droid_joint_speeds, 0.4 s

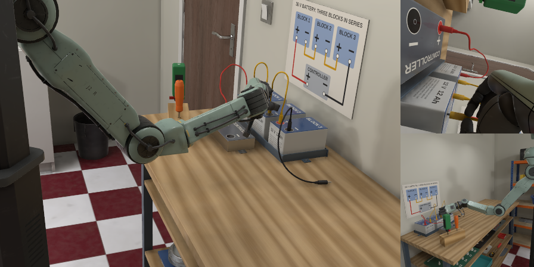R joints 40 31 72 62 -50 -129, 773 -392 983, 77 -51 -38, 60 77 18, 0, tips 22 43 129, 25 66 131, 8 52 89, -13 49 79. Torso joints 636. Base. Camera -733 -627 1530, 87 27 -40, 32 -95 4

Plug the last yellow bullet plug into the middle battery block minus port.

[0.00, 0.00, 0.01, 0.00, 0.00, 0.00, 1.00, 0.008, 0.037, -0.023, 0.008, -0.032, -0.026, 0.000, -0.002, -0.013, 0.000, 0.000, -0.011, 0.000, 0.000, 0.000, 0.000]
